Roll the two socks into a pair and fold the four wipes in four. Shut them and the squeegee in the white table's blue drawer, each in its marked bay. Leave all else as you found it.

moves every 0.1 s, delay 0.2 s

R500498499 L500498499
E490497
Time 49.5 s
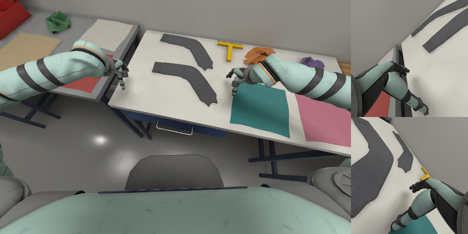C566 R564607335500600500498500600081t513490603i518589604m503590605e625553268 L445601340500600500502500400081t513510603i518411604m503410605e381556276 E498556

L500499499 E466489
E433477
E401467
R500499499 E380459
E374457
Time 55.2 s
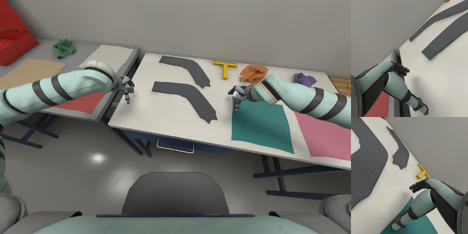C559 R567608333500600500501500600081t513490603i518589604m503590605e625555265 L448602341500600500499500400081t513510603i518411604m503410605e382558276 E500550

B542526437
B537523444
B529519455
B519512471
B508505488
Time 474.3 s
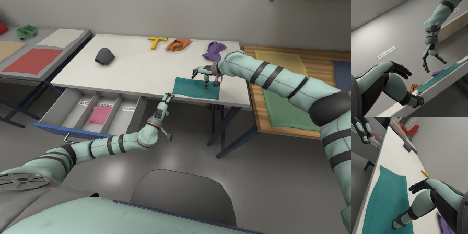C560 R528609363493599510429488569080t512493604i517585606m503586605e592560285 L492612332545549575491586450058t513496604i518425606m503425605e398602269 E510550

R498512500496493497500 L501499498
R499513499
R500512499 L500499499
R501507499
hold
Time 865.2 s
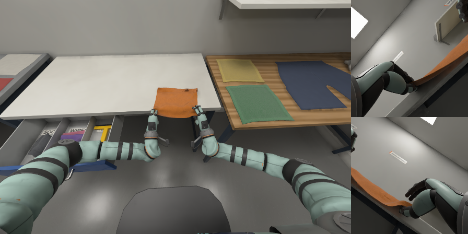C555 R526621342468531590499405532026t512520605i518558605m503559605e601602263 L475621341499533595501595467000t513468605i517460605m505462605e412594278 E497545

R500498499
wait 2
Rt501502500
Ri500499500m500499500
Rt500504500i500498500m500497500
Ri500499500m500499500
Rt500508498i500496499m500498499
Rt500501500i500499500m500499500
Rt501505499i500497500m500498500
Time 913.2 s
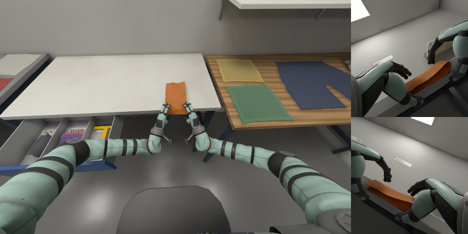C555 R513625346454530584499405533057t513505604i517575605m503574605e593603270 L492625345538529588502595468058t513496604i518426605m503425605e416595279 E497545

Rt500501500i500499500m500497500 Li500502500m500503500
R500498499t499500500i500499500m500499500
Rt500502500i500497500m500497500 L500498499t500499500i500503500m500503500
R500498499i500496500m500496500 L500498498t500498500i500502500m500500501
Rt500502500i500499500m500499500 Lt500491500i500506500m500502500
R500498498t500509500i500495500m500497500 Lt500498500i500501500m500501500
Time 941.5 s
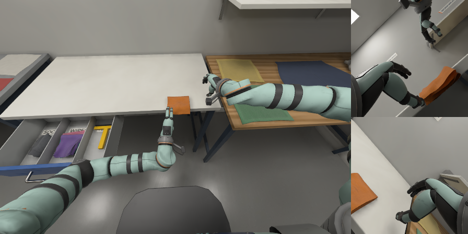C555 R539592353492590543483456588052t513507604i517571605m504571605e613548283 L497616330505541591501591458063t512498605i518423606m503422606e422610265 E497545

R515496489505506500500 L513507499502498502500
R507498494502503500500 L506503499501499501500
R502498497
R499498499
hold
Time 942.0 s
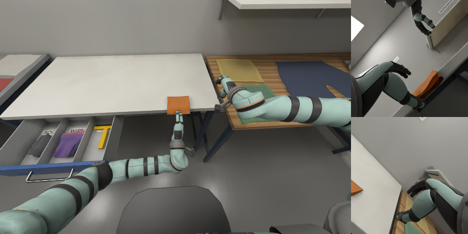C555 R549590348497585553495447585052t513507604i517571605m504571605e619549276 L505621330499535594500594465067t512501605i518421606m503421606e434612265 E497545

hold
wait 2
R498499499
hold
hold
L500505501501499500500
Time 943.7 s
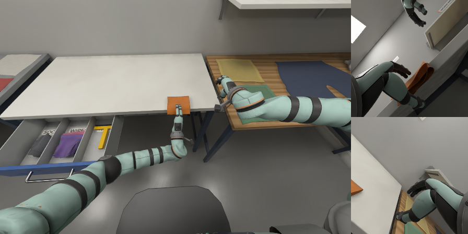C555 R549590348497585553496447585052t513507604i517571605m504571605e619549276 L505626345498531595500595469067t512501605i518421606m503421606e441609270 E497545

L499496498t500495500i500502500m500502500
L499495497t500500499m500502500
L499495497t500497500i500504500m500505500
L499495497t500497500i500504500m500505500
L499495497t500495500i500504500m500505500
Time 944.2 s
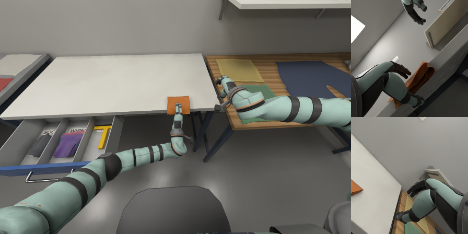C555 R549590347497585553496447585052t513507604i517571605m504571605e619549276 L505625346498531595500595469060t513496605i518423606m503423605e441608271 E497545

L499496498i500504500m500505500
L500496498t500496500i500504500m500505500
L500496497t500496500i500504500m500505500
L499497496t500496500i500504500m500505500
L499497497t500496500i500504500m500505500
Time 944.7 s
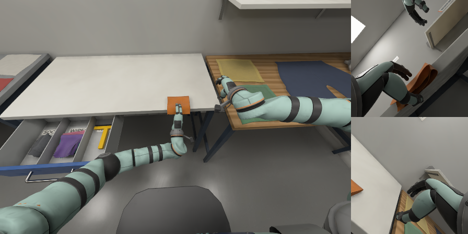C555 R549590347497585553496447585052t513507604i517571605m504571605e619549276 L505623345498531595500595469049t513492605i518429606m503431605e440608271 E497545

L499497497t500496500i500505500m500505500
L499497497t500496500i500505500
Lt500496500i500505500
Lt500496500
Lt500496499i500504499m500502499
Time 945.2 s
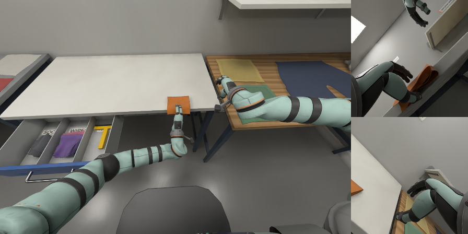C555 R549590347497585553496447585052t513507604i517571605m504571605e619549276 L505623344498531595500595469037t513486605i517436606m504438605e439609270 E497545

Lt500499500i500501500m500501500
Lt500499500
hold
Lm500499500
hold
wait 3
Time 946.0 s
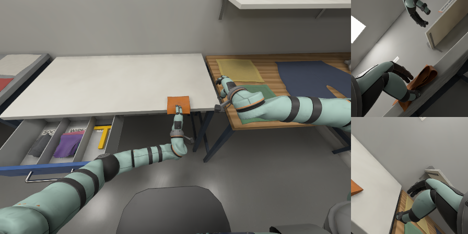C555 R549590347497585553496447585052t513507604i517571605m504571605e619549276 L505623344498531595500595469030t513482604i517439606m504439605e439609270 E497545

L499498499
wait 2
L499498499t500498500i500501500m500502500
L499497498t500496500i500504500m500501500
Lt500498500i500503500m500502500
L499497498t500498500m500501500
L499497498t500492498i500506498m500503499
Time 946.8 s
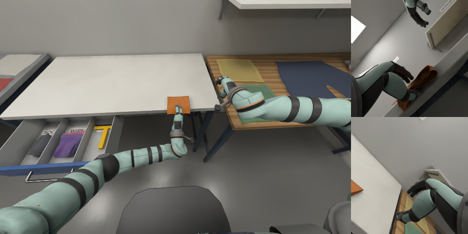C555 R549590347497585553496447585052t513507604i517571605m504571605e619549276 L505622344498531595500595469028t513481604i517441606m504440605e439609270 E497545

L499497498t499496500i500506500m500504500
L499497498t499497500m500504500
Lt500499501m500504501
Lt500501500m500499500
L499498499t501493498i500506498m500502499
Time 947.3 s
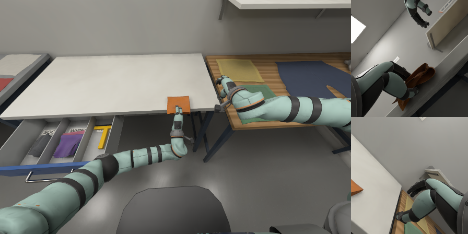C555 R549590347497585553496447585052t513507604i517571605m504571605e619549276 L505622343498531595500595469017t513475604i517448605m504444605e438609270 E497545

Lt501485495i500511496m500505498
L499497499t502482494i500513495m500507498
Li500508497
Li499508497
L499498498t501489496i499509497m500502500
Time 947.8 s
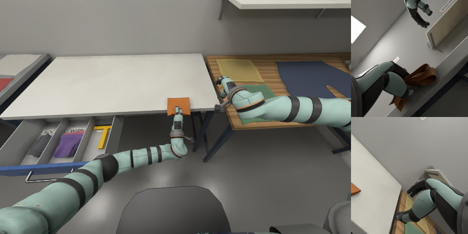C555 R549590347497585553496447585052t513507604i517571605m504571605e619549276 L505621343498531595500595469003t513467602i518454604m504450604e438609270 E497545

Lt501488496
Li499511496
Lt501487495m500503499
Li499512496
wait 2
Lt501486494i498512495m500503499
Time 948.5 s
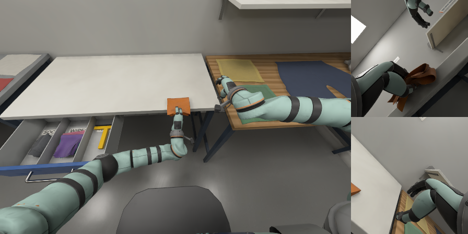C555 R549590348497585553496447585052t513507604i517571605m504571605e619549276 L505621343498531595500595469001t514466603i519454605m503453603e438609270 E497545

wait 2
Li498513495
L499497500499500500500
L499493502496500500500
L498487504493500499500t501485494
L498483505491500499500m500503499
L496478507489501500500e490490512
L495475509489501500500e489487514
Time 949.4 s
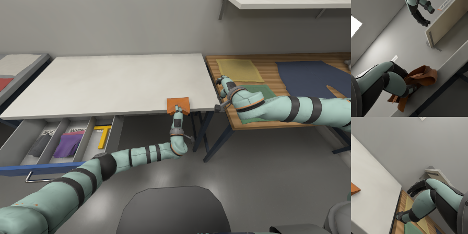C555 R549590348497585553496447585052t513507604i517571605m504571605e619549276 L505619344498537593501593463000t513467603i517454605m503453603e436608271 E497545

L494473511489501500500
L493470512489500500500m501504499
L491469512489500500500
L489469511489501500500t502484494i500513495e491485513
L487472508489501499500e491485512
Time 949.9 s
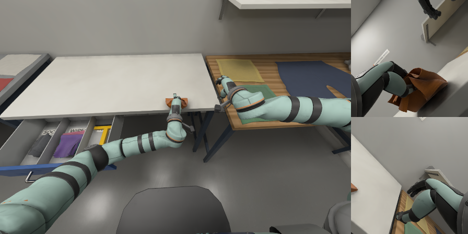C555 R549590347497585553496447585052t513507604i517571605m504571605e619549276 L502606350499556583500583444000t513467603i517454605m503453604e431602277 E497545

L486475506490500499500
L483478504491500500500t501483493i498514494m500504498
L479481501492501500500m500505498
L473483500492501500500
L469484500492500500500e478491501
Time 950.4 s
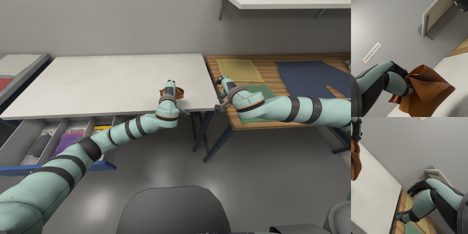C555 R549590347497585553496447585052t513507604i517571605m504571605e619549276 L495593354500571570500570429001t513467604i517455606m504453604e426596282 E497545

L471487499493500500500e479490500
L478491499495500500500
L486494498497500500500
L494497498
hold
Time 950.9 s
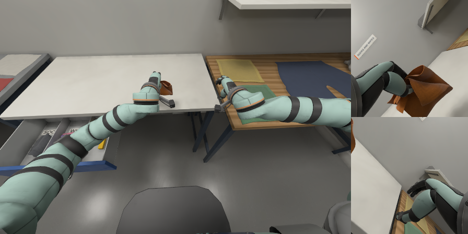C555 R549590348497585553495447585052t513507604i517571605m504571605e619549276 L482586354501580560499560420000t511467604i514455605m504454604e416592282 E497545

hold
hold
hold
hold
hold
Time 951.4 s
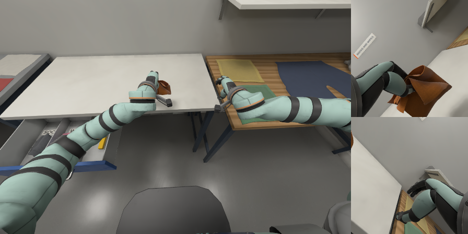C555 R549590347497585553496447585052t513507604i517571605m504571605e619549276 L480586354501581559499559419000t511467604i514455605m504454604e415592281 E497545

hold
hold
hold
hold
hold
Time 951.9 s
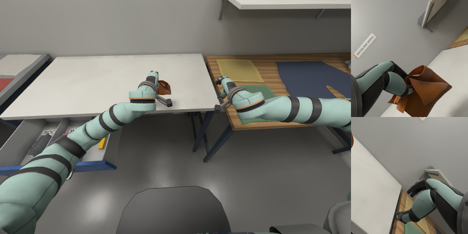C555 R549590347497585553495447585052t513507604i517571605m504571605e619549276 L480586354501581559499559419000t511467604i514455605m504454604e415592281 E497545

L498498499
L491498496
L482498492499500500500
L473499488
L467499486499501500500e468496485
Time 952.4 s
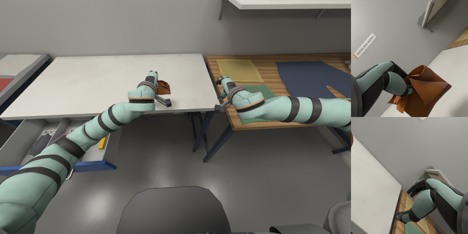C555 R549590347497585553496447585052t513507604i517571605m504571605e619549276 L479586353501581559499559419000t511467604i514455605m504454604e413592281 E497545

L464498486498501500500e465492483
L464499486e467492480
L464498486499500500500e468491477
L464498486498500500500e468489476
L464498486e469486475
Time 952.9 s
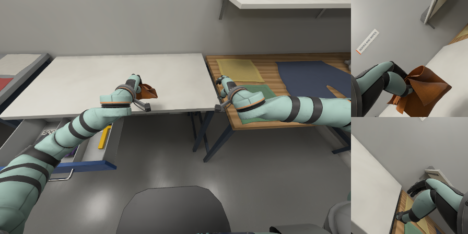C555 R549589347497585553495447585052t513507604i517571605m504571605e619549276 L461586347502582557498557418000t511467604i514455605m504454604e397590271 E497545

L464499486498500501500e470484473
L465499486e471481471
L465499487499500500500
L464499487498500500500
L464499486498500500500
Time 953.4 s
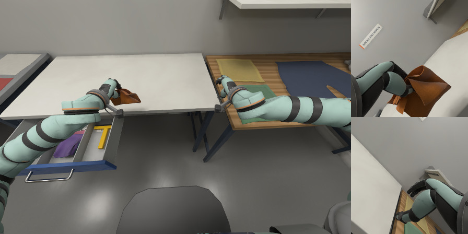C555 R549589347497585553495447585052t513507604i517571605m504571605e619549276 L442586339502584554497554416000t511467604i514455605m504454604e379581256 E497545

L464500486498500500500
L463501486
L462503485498500500500
L462504484e490464465
L464504485498500501500e493467468
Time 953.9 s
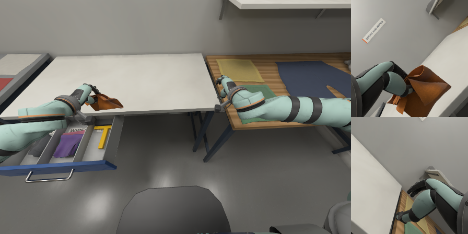C555 R549589348497585553495447585052t513507604i517571605m504571605e619549276 L422587332503586552497552414000t511467604i514455605m504454604e367566236 E497545

L464505487e497475473
L466506489498500500500
L467506490
L468506492498500500500
L469506494
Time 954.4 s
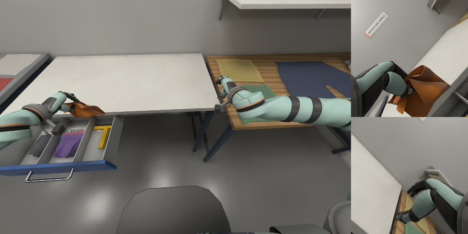C555 R549589348497585553495447585052t513507604i517571605m504571605e619549276 L401590325503587549496549413000t511467604i514455605m504454604e364550220 E497545

L471506496499500501500
L472506497
L473507498499500500500
L474508498499500500500
L474509497499500501500
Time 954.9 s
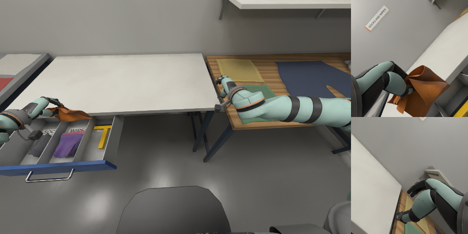C555 R549589348497585553495447585052t513507604i517571605m504571605e619549276 L384594323503588547495547412000t512467604i514455605m504454604e364545214 E497545

L475509498
L477509498499500500500
L478509498
L479510499499500501500
L481510499
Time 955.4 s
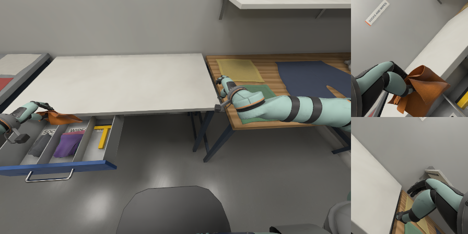C555 R549589348497585553495447585052t513507604i517571605m504571605e620549276 L370600323503589545494545411000t512467604i514455605m504454604e365541216 E497545

L485507499
L490504499500501500500
L496501498
hold
hold
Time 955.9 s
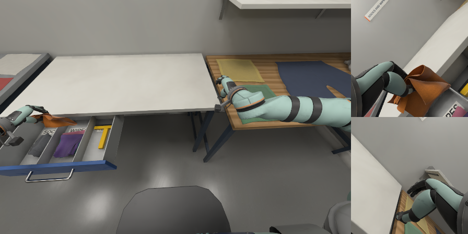C555 R549589348497585553495447585052t513507604i517571605m504571605e620549276 L361606323503590544493544411000t512467604i514455605m504454604e365541219 E497545

hold
L501498499
hold
hold
hold
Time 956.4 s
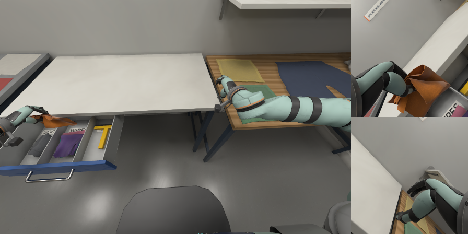C555 R549589348497585553495447585052t513507604i517571605m504571605e620549276 L360606323503590544493544411000t512467604i514455605m504454604e364542219 E497545

hold
hold
L503498498
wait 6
E505499
E524497
E555495
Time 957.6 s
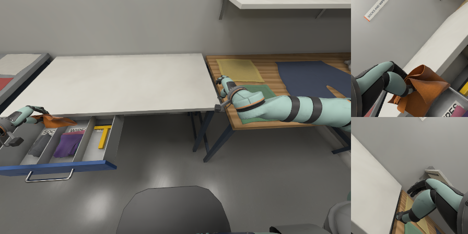C555 R549589348497585553495447585052t513507604i517571605m504571605e620549276 L361606323503590544493544411000t512467604i514455605m504454604e364542219 E497545

E588492
E615489
E630487
E630488
E615489
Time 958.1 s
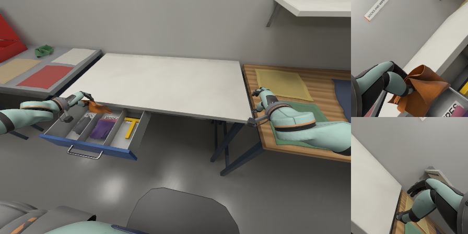C553 R584590325514585551522447582052t513507604i517571605m504571605e628550235 L397607361517590541465544417000t512467604i514455605m504454604e368542261 E516543

E587492
E551495
hold
hold
hold
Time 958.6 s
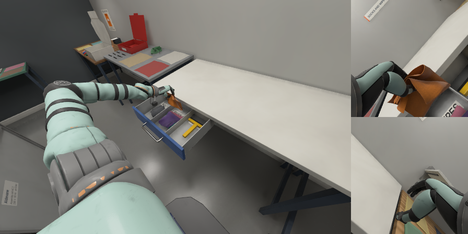C546 R623592264539585536563447557052t513507604i517571605m504571605e612552164 L485609394536590525426544449000t512467604i514455605m504454604e407545326 E548540

hold
hold
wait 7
L499503499500499500500
L498509500
L498515501500499500500
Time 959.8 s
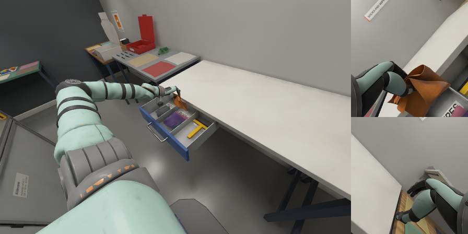C546 R624592260540585534564447555052t513507604i517571605m504571605e610552161 L489609394537590524425544451000t512467604i514455605m504454604e410545328 E550540

L498518502500498499500
L498518502
L498518500501499500500
L498517500501498500500
L499516499
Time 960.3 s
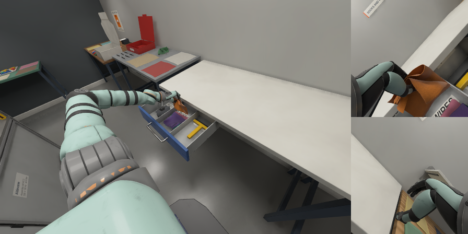C546 R624592260540585534564447555052t513507604i517571605m504571605e610552161 L489619396537589525427545449000t512467604i514455605m504454604e410554329 E550540

L499515499
L498514499
L498512498
L498510497
L497507496
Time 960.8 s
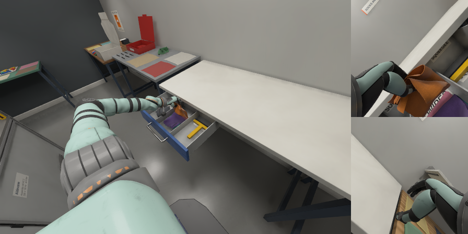C546 R624592260540585534564447555052t513507604i517571605m504571605e610552161 L488629396537589526427545448000t511467604i514455605m504454604e410564328 E550540

L495504495499500501500
L493502493
L492502492
L492503492499500501500
L492503493499500502500
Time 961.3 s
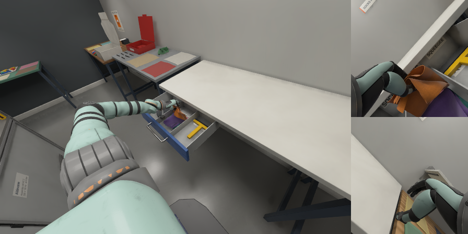C546 R624592260540585534564447555052t513507604i517571605m504571605e610552161 L485633394536590525427544448000t512467604i514455605m504454604e409566327 E550540

L493503493498500503500
L494503494498500503500
L495502495
L496501496499500501500
hold
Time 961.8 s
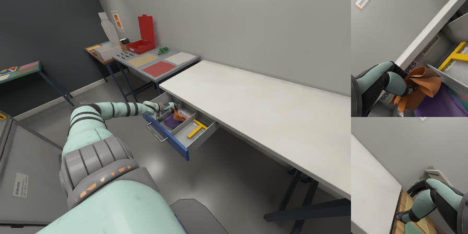C546 R624592260540585534564447555052t513507604i517571605m504571605e610552161 L482636391532592523425540447000t512467604i514455605m504454604e407565325 E550540

hold
hold
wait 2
L498499498500500501500
L496501497499500502500
L494503497499500502500
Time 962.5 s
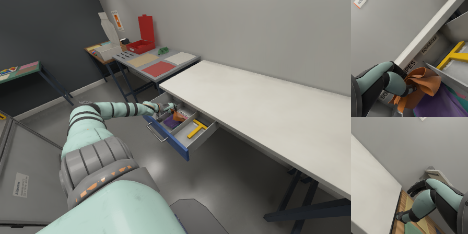C546 R624592260540585534564447555052t513507604i517571605m504571605e610552161 L481636390532592522425538446000t512467604i514455605m504454604e407564325 E550540

L493504497498500502500
L493504496498500503500
L494504497498500504500
L494505496498500504500
L494504497497500503500
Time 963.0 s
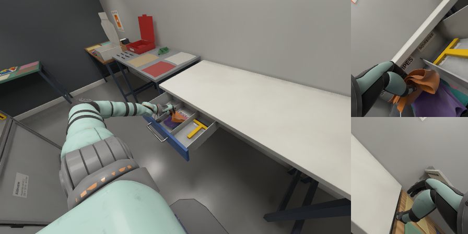C546 R624592260540585534564447555052t513507604i517571605m504571605e610552161 L477639389527594519423533445000t512467604i514455605m504454604e407562326 E550540

L494503497497500503500
L495503497498500504500
L496502498498500503500
L497501499499500502500
L498500498
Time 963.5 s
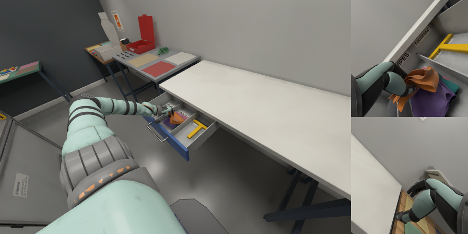C546 R624592260540585534564447555052t513507604i517571605m504571605e610552161 L474643388521597515421525444000t512467604i514455605m504454604e409559328 E550540

L499498498
hold
hold
L500498499
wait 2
L499500498499500501500
L497502498498500502500
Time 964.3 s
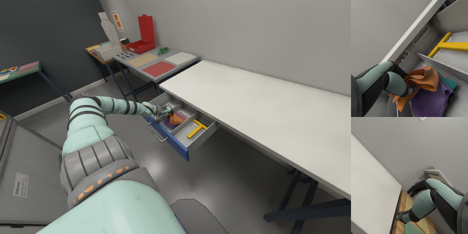C546 R624592260540585534564447555052t513507604i517571605m504571605e610552161 L474643388519597514421524444000t512467604i514455605m504454604e410558329 E550540

L496503497498500502500
L496504497498500503500
L496504496
L497503496499500502500
L498502497
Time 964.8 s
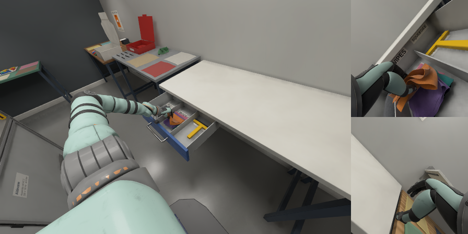C546 R624592260540585534564447555052t513507604i517571605m504571605e610552161 L472646387516598511420519443000t512467604i514455605m504454604e412556330 E550540

L499501498
hold
hold
hold
hold
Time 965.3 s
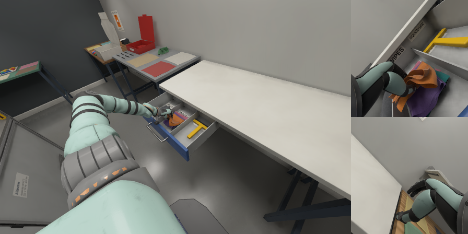C546 R624592260540585534564447555052t513507604i517571605m504571605e610552161 L471647386514598510420518443000t512467604i514455605m504454604e412557331 E550540

hold
Lt503484494i503513495
Lt502491497i503508497m500502499
Lt501501500i502499499m500497500
Lt500504501i500496500m500496501
Li500495500
hold
Lt500504500i500496500m500497500
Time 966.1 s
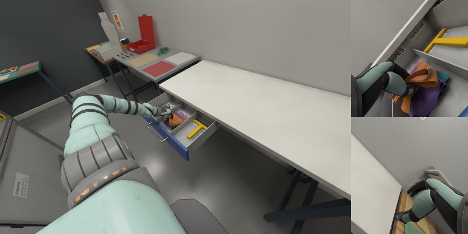C546 R624592260540585534564447555052t513507604i517571605m504571605e610552161 L471647386514598510420518443005t513469604i517452605m504451605e412557330 E550540

hold
hold
hold
Lt500503500i500497500m500497500
L499497498
hold
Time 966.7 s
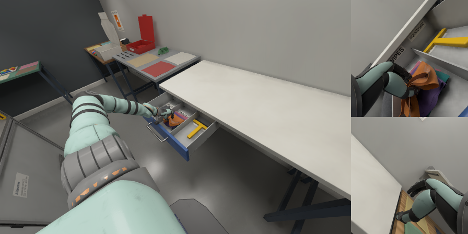C546 R624592260540585534564447555052t513507604i517571605m504571605e610552161 L471647386514598510420518443014t513474605i517448605m504448605e412557330 E550540

hold
Lt500503500i500497500m500497500
hold
hold
hold
L500497499t500503500i500497500m500497500
